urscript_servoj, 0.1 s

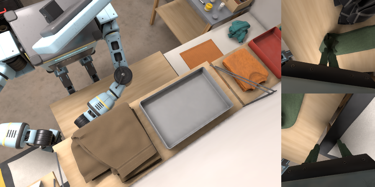R joints 113 58 -102 112 84 -77 9, 457 -297 858, -1 0 -100, 71 -70 0, 59. L joints 106 -8 -98 68 93 -88 133, 441 -87 838, -19 10 -98, 82 -53 -21, 6. Torso joints 421. Base. Camera 741 -49 1988, -25 27 -93, 53 84 10
servoj([1.9667, 1.0193, -1.7877, 1.9470, 1.4577, -1.3499, 0.1534]) # right
rq_move(119) # right
servoj([1.8487, -0.1310, -1.7157, 1.1841, 1.6296, -1.5423, 2.3199]) # left
rq_move(240) # left
set_torso([0.421])
set_base([0.000, 0.000, 0.0000])

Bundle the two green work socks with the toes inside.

servoj([1.9664, 1.0200, -1.7876, 1.9472, 1.4578, -1.3491, 0.1530]) # right
servoj([1.8021, -0.2388, -1.7179, 0.9081, 1.6672, -1.6013, 2.2448]) # left
rq_move(244) # left
